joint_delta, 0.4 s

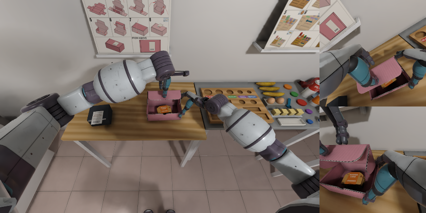R joints 30 43 -36 106 49 -43 48, 647 -126 65, -1 62 -79, 100 1 0, 119, tips 22 -15 151, 30 128 154, 6 127 156. L joints 70 27 -68 110 33 -95 71, 652 -24 201, -7 0 -100, -100 -5 7, 49, tips 21 -23 153, 30 -93 154, 6 -93 155. Torso joints 547. Base. Head 0 52. Camera 132 0 719, 62 0 -79, 0 -100 0

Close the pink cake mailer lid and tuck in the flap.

R499498500499494502500489t498524505i501489503m499487501 L475509472519461517527501t500501500i500501500m500500500 B500500500 E499500
